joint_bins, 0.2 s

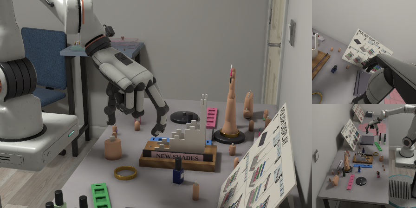R joints 29 -13 128 11 37 -40, 498 -172 228, -1 1 -100, 98 -20 -1, 111, tips 22 0 177, 34 134 178, 9 131 178, -14 57 94, -31 55 85. Torso joints 482. Base. Camera 796 -1126 627, -23 91 -33, 97 24 -1

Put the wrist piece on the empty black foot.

108 127 134 85 113 204 168 128 135 128 128 122 128 128 122 128 128 128 128 128 128 128 128 128 128 128
